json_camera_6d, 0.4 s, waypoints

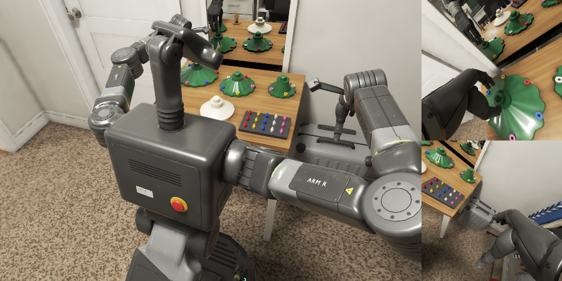R 362 -45 809, 6 71 70, 40 -66 63, 96, tips 15 -12 123, 21 106 124, 4 106 125, -13 107 122, -28 104 102. L -71 -410 1396, 7 71 70, -24 69 -68, 52, tips 15 -14 124, 24 -80 125, 6 -80 125, -10 -40 66, -21 -39 60. Base. Camera 1596, -7 -71 -70
{"right": {"position": [0.362, -0.045, 0.809], "rotation": [-0.912, -0.244, 0.329, 0.405, -0.661, 0.631], "gripper": 0.096, "thumb": [0.015, -0.012, 0.123], "index": [0.021, 0.106, 0.124], "middle": [0.004, 0.106, 0.125], "ring": [-0.013, 0.107, 0.122], "little": [-0.028, 0.104, 0.102]}, "left": {"position": [-0.071, -0.410, 1.396], "rotation": [0.969, 0.117, -0.217, -0.236, 0.691, -0.683], "gripper": 0.052, "thumb": [0.015, -0.014, 0.124], "index": [0.024, -0.080, 0.125], "middle": [0.006, -0.080, 0.125], "ring": [-0.010, -0.040, 0.066], "little": [-0.021, -0.039, 0.060]}, "base": [0.000, 0.000, 0.000]}

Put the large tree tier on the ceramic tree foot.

{"right": {"position": [0.362, -0.045, 0.809], "rotation": [-0.912, -0.244, 0.330, 0.405, -0.662, 0.631], "gripper": 0.096, "thumb": [0.015, -0.012, 0.123], "index": [0.021, 0.106, 0.124], "middle": [0.004, 0.106, 0.125], "ring": [-0.013, 0.107, 0.122], "little": [-0.028, 0.104, 0.102]}, "left": {"position": [-0.072, -0.407, 1.399], "rotation": [0.970, 0.116, -0.215, -0.235, 0.693, -0.682], "gripper": 0.052, "thumb": [0.015, -0.013, 0.124], "index": [0.024, -0.081, 0.125], "middle": [0.006, -0.080, 0.126], "ring": [-0.010, -0.040, 0.066], "little": [-0.021, -0.039, 0.059]}, "base": [0.000, 0.000, 0.000]}
